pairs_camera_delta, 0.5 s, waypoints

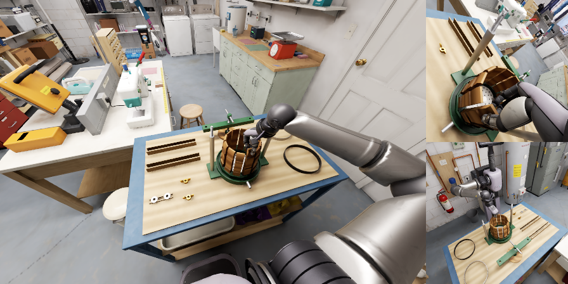R 142 30 559, 7 81 58, -43 -49 75, 5, tips 14 21 105, 17 40 102, 3 37 98, -8 34 56. Base. Head -16 47. Camera 1500, 0 -68 -73

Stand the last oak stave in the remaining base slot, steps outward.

position x=+0 y=+14 z=+16 rotation rx=-0.1 ry=-0.3 rz=+0.0 grip=-5 thumb thumb_x=+0 thumb_y=+10 thumb_z=-2 index index_x=+0 index_y=-4 index_z=-2 middle middle_x=+1 middle_y=-4 middle_z=-2 ring ring_x=+0 ring_y=+1 ring_z=+0 | base forward=+0 left=+0 turn_left=+0.0
